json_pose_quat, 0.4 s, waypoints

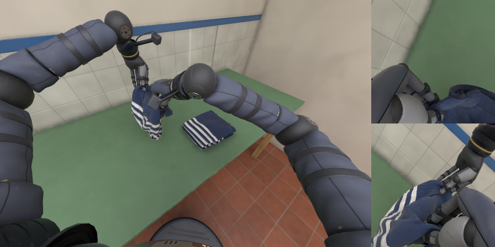R 476 146 244, 21 25 -94, 60 73 33, 1, tips 16 38 126, 22 54 127, 4 54 127, -13 48 122, -28 49 109. L 596 245 242, -30 -5 -95, -94 -14 31, 1, tips 14 -34 125, 20 -51 126, 1 -50 127, -13 -48 122, -28 -49 110. Head 7 46. Camera 131 10 522, 69 8 -72, 12 -99 0
{"right": {"position": [0.476, 0.146, 0.244], "rotation": [0.058, 0.334, 0.928, 0.157], "gripper": 0.001, "thumb": [0.016, 0.038, 0.126], "index": [0.022, 0.054, 0.127], "middle": [0.004, 0.054, 0.127], "ring": [-0.013, 0.048, 0.122], "little": [-0.028, 0.049, 0.109]}, "left": {"position": [0.596, 0.245, 0.242], "rotation": [0.118, 0.748, -0.646, -0.101], "gripper": 0.001, "thumb": [0.014, -0.034, 0.125], "index": [0.020, -0.051, 0.126], "middle": [0.001, -0.050, 0.127], "ring": [-0.013, -0.048, 0.122], "little": [-0.028, -0.049, 0.110]}, "head": [0.122, 0.798]}

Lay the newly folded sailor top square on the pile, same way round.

{"right": {"position": [0.464, -0.008, 0.259], "rotation": [0.053, 0.371, 0.918, 0.131], "gripper": 0.000, "thumb": [0.019, 0.075, 0.107], "index": [0.019, 0.031, 0.117], "middle": [0.004, 0.041, 0.121], "ring": [-0.013, 0.047, 0.122], "little": [-0.028, 0.050, 0.109]}, "left": {"position": [0.585, 0.087, 0.257], "rotation": [0.100, 0.729, -0.671, -0.093], "gripper": 0.000, "thumb": [0.019, -0.072, 0.107], "index": [0.019, -0.031, 0.117], "middle": [0.005, -0.039, 0.120], "ring": [-0.013, -0.047, 0.122]}}
